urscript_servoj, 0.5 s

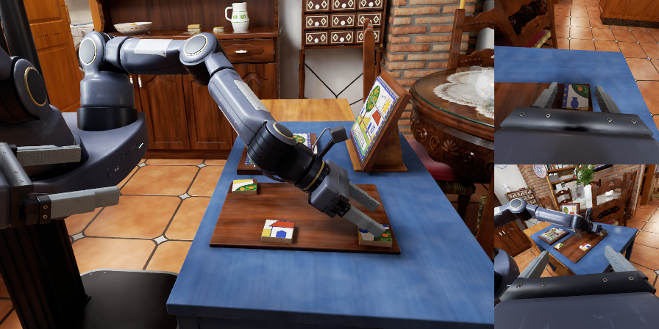R joints 76 21 5 105 52 90 41, 323 -417 242, 64 74 -23, 73 -67 -14, 110. L joints -24 98 33 37 61 -46 88, 714 -197 55, 82 -6 -57, -8 -100 0, 74. Torso joints 464. Base. Camera 577 -806 435, -13 90 -41, 99 12 -5
servoj([1.3197, 0.3734, 0.0912, 1.8339, 0.9057, 1.5723, 0.7157]) # right
rq_move(0) # right
servoj([-0.4185, 1.7022, 0.5715, 0.6544, 1.0641, -0.8080, 1.5387]) # left
rq_move(84) # left
set_torso([0.464])
set_base([0.000, 0.000, 0.0000])

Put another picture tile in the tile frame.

servoj([-0.4208, 1.7528, 0.5616, 0.6072, 1.0488, -0.7841, 1.5514]) # left
